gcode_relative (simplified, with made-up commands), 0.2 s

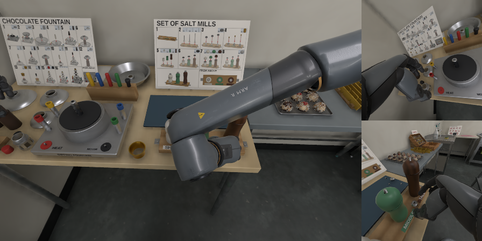R 419 -110 955, 57 9 -81, 10 -99 -4, 25, tips 17 17 124, 26 73 125, 6 44 75, -13 40 67. L 444 444 1106, 0 1 -100, -89 -46 0, 56, tips 17 -10 124, 27 -83 125, 6 -83 124, -13 -40 66. Base. Head 0 49. Camera 128 0 1393, 66 0 -75, 0 -100 0

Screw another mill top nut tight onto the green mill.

T1 G91 G1 X6.0 Y-3.2 Z2.1 A1.5 B-2.9 C-6.9 S25.1
T1 M100 (thumb) -1.0 -0.2 0.0
T1 M100 (index) -0.2 1.4 0.5
T2 G91 G1 X0.0 Y0.0 Z0.0 A0.0 B0.0 C0.0 S55.8
